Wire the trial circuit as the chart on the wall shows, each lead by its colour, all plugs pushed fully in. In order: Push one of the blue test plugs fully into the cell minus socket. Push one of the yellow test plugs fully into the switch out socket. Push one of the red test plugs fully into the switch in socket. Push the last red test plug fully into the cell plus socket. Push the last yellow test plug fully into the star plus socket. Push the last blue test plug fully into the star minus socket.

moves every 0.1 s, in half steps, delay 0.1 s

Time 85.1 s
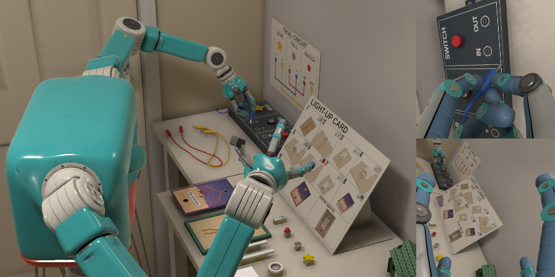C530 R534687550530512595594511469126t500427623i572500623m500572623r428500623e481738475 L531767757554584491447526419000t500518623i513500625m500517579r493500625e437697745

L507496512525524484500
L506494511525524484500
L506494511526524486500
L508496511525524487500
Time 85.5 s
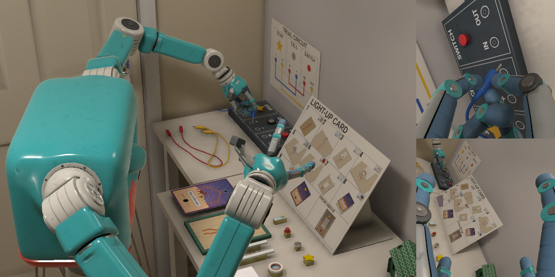C530 R534687550530512595594511469126t500427623i572500623m500572623r428500623e481738475 L533766760562579496438546437000t500518623i513500625m500517579r493500625e435697745

L508498511524524485500
L506502511524524485500
L505506509526524486500
L504514507526524486500
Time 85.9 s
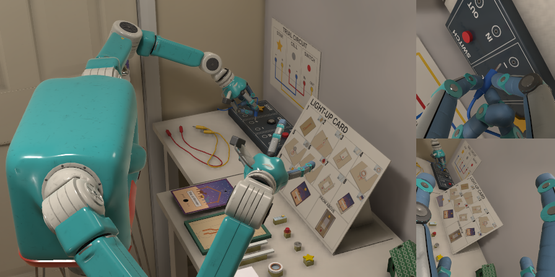C530 R534687550530512595594511469126t500427623i572500623m500572623r428500623e481738476 L535767762569572498434562459000t500518623i513500625m500517579r493500625e434701745

L502520504525524484500
L501524502524524485500
L499524503523522488500
L499520503519518490500
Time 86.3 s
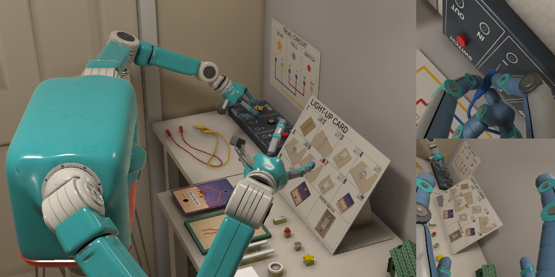C530 R534687550530512595594511469126t500427623i572500623m500572623r428500623e481738476 L536772763576565498435574483000t500518623i513500625m500517579r493500625e431710745

L500514500514512492500
L500508500509508495500
hold
hold
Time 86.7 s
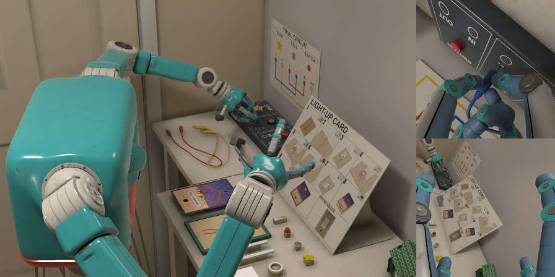C530 R534687550530512595594511469126t500427623i572500623m500572623r428500623e481738476 L536775763578563498437578493000t500518623i513500625m500517579r493500625e430715744

hold
hold
hold
L502496499
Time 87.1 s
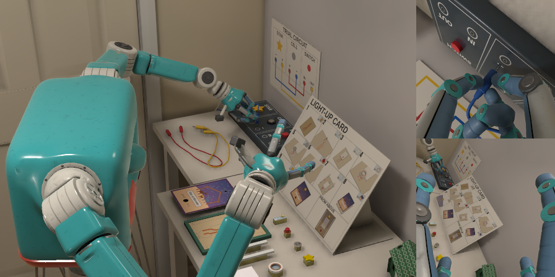C530 R534687550530512595594511469126t500427623i572500623m500572623r428500623e481738475 L536775763578563498437578492000t500518623i513500625m500517579r493500625e430715744

hold
hold
hold
hold
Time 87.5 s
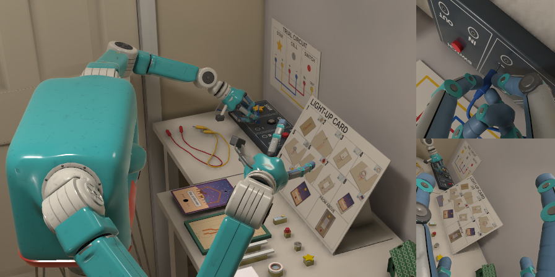C530 R534687550530512595594511469126t500427623i572500623m500572623r428500623e481738476 L536775763578563498437578492000t500518623i513500625m500517579r493500625e430715744

hold
hold
L497502499504502498500
L497506499508502498500
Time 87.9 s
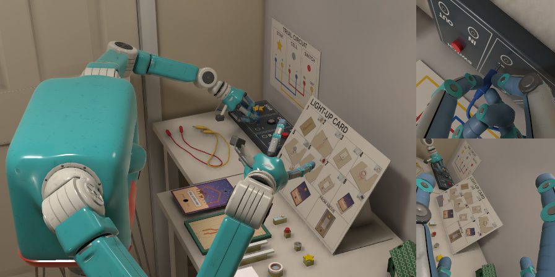C530 R534687550530512595594511469126t500427623i572500623m500572623r428500623e481738476 L536775763578562498438578494000t500518623i513500625m500517579r493500625e430715744

L498510501508500498500
L498510501506500499500
L498512501
L500506500
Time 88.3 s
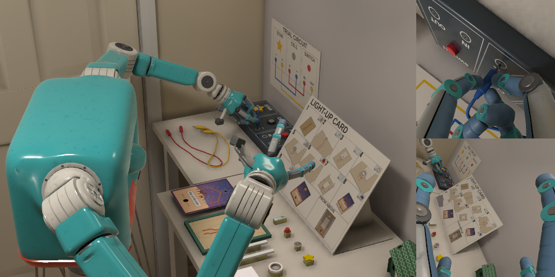C530 R534687550530512595594511469126t500427623i572500623m500572623r428500623e481738476 L536778763579562500438579497000t500518623i513500625m500517579r493500625e430716744

hold
hold
L498500501
L498502501
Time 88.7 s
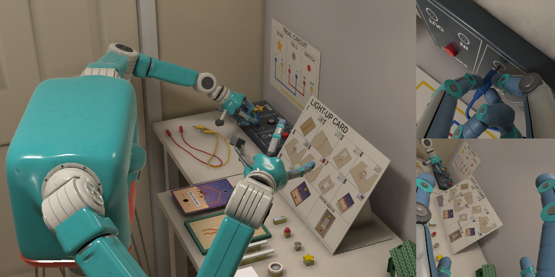C530 R534687550530512595594511469126t500427623i572500623m500572623r428500623e481738476 L536778763579562501438579497000t500518623i513500625m500517579r493500625e430717744

L497504499
hold
L500502500
hold
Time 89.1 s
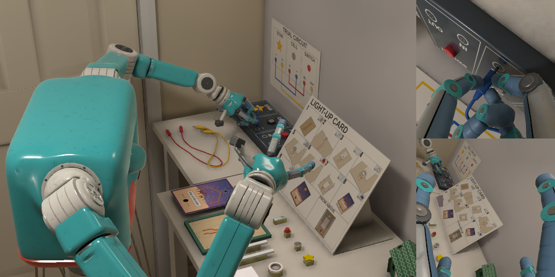C530 R534687550530512595594511469126t500427623i572500623m500572623r428500623e481738476 L536778763579562501438579497000t500518623i513500625m500517579r493500625e430717744

hold
Lt500504500i502500500r496500500
Li504500500r492500500
Li505500500r492500500
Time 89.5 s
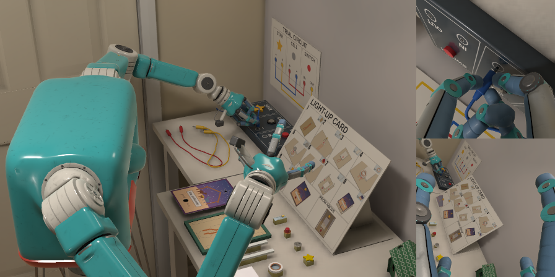C530 R534687550530512595594511469126t500427623i572500623m500572623r428500623e481738476 L536779763579562500438579497000t500521623i514500625m500517579r491500624e430718744

Lt500501500i503500500r495500500
Li501500499r499500500
Lr501500499
Li500500499r501500499
